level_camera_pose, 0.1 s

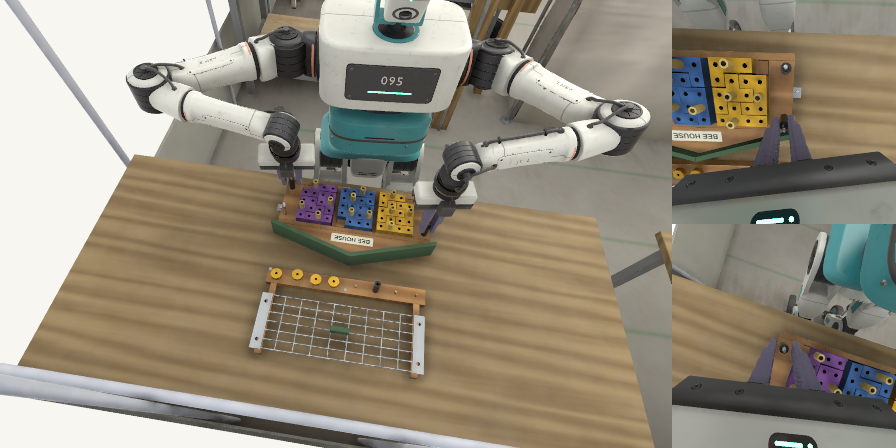R -91 795 597, -1 97 26, 100 0 3, 28. L 264 794 456, 0 100 0, 100 0 4, 15. Base. Camera 878, 3 87 50, 100 -4 0
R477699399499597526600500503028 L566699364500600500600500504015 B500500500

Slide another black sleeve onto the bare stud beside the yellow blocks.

L566699364500600500600500504028
